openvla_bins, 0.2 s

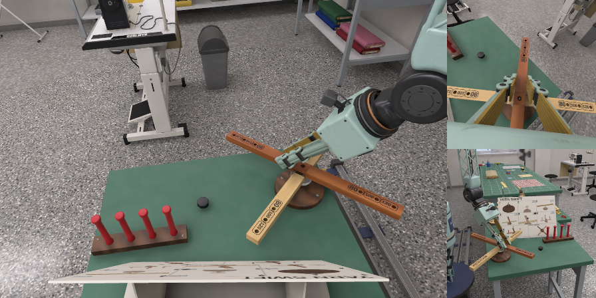R 166 17 729, -45 33 83, 62 -56 55, 29. Camera 623, -5 -73 -68

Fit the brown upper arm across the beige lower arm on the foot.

128 134 134 128 128 128 29
